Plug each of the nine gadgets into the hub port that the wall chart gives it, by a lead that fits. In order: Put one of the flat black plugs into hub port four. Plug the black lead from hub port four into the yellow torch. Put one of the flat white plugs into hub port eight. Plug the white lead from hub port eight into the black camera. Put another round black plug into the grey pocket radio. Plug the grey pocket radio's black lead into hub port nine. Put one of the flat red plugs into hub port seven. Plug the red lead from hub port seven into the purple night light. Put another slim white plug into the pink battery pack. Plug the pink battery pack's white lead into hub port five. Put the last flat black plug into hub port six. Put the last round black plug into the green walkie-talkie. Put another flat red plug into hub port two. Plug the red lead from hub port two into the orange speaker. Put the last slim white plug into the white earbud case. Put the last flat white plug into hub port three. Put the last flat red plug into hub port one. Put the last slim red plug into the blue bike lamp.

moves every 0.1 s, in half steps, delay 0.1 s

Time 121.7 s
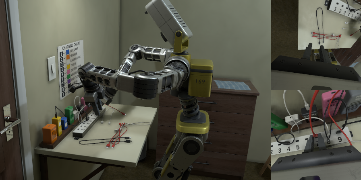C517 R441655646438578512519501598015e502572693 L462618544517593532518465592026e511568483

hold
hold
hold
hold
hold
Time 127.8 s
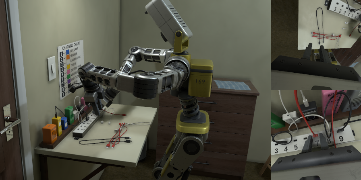C517 R441659646438577512519500598025e502575693 L462618544517593532518465592026e511568483

hold
R502498500e500494500
R508492499e498486500
R518480496
R529468493
R541458492
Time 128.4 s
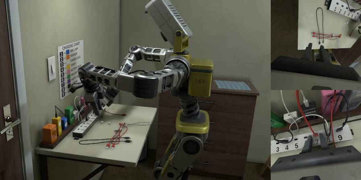C517 R443657646438577512519500598025e502573693 L462618544517593532518465592026e511568483

R557452489
R563454490499500492500e514462519
R560468496498498480500e513460513
R549484505497498466500
R538500515495498450500
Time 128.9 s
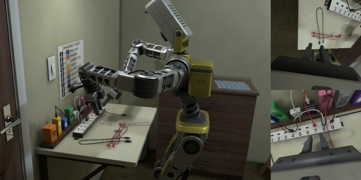C517 R457645644443581511519500598025e506564698 L462618544517593532518465592026e511568483

R530508519492496440500
R528510519490496439500
R528510521490496439500
R528512521492496436500
R528512519492496436500
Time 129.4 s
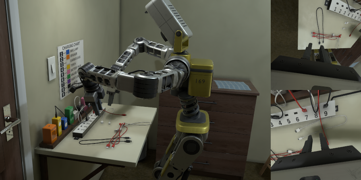C517 R466647649489599504515497599025e508562701 L462618544517593532518465592026e511568483

R530512517492494436500
R530512519492494438500
R530512521492496438500
R530514521492496440500e473550450
R528518519493496444500
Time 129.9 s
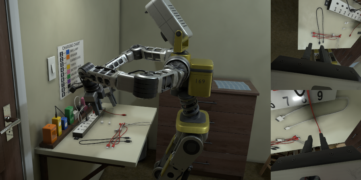C517 R473650654545589498509498600025e503574694 L462618544517593532518465592026e511568483

R526524516494496454500
R523536510497498470500
R518540504498498484500
R512536503
R506524501
